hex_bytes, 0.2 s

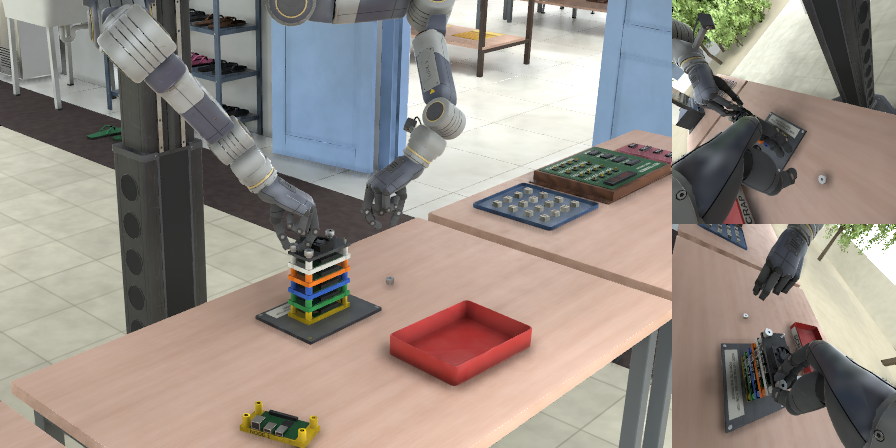R -70 727 1738, 0 100 0, 99 0 11, 8, tips 17 35 124, 23 56 125, 5 58 125, -9 40 58, -21 40 52. L 108 740 1894, 0 100 0, 94 0 33, 22, tips 15 -28 124, 24 -65 125, 6 -65 125, -10 -40 66, -22 -39 60. Base. Camera 1686, 0 37 93, 100 -1 0

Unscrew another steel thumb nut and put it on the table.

7FD7FD7FF81A80329FFFF7F07F88088008008008008008007F480B7FA7FA80C7F5800800800800800800C76800800800800800800800800800800800800800800800800800800
